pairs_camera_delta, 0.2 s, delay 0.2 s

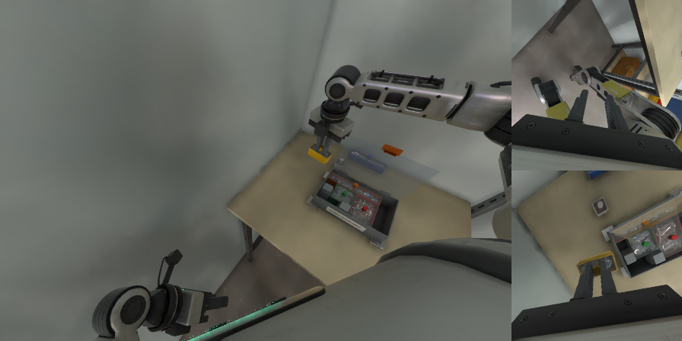R 219 -78 559, 10 57 81, 60 62 -51, 14. L -95 317 416, 56 46 69, 83 -26 -50, 32. Base. Head -18 50. Camera 1339, 0 -64 -77

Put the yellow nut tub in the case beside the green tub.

R: position x=+7 y=+87 z=-41 rotation rx=-0.6 ry=-2.9 rz=-3.0 grip=-14 | L: position x=+0 y=+0 z=+0 | base forward=+0 left=+0 turn_left=+0.0
